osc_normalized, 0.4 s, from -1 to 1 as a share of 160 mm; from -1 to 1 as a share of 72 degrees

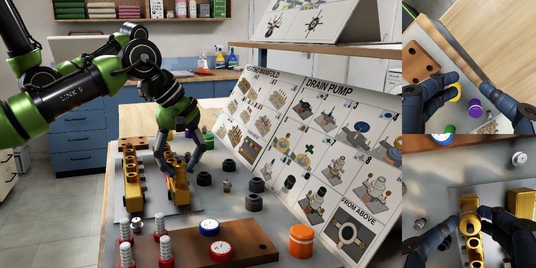R 510 -130 109, 0 0 -100, -100 3 0, 24, tips 0 -22 146, 12 20 147, -12 20 147. L 514 449 160, 0 0 -100, 72 70 -1, 28, tips 0 23 145, 12 -22 146, -12 -22 146. Base. Camera 403 -755 377, 23 93 -30, 97 -25 -2

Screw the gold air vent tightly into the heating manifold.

[-0.001, -0.008, -0.005, 0.001, 0.007, -0.552, 0.92, 0.000, 0.162, -0.069, 0.000, -0.096, -0.049, 0.000, -0.092, -0.048, 0.002, 0.000, -0.001, 0.000, 0.000, 0.000, 0.56, 0.000, 0.000, 0.000, 0.000, 0.000, 0.000, 0.000, 0.000, 0.000, 0.000, 0.000, 0.000]
